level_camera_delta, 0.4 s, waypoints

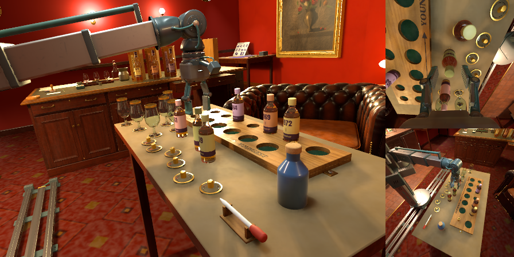R -1 177 724, 0 100 0, -82 0 -57, 52. Base. Camera 309, -3 31 95, 100 9 0

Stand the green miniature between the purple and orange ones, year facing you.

R499510501499500499487 B500500500
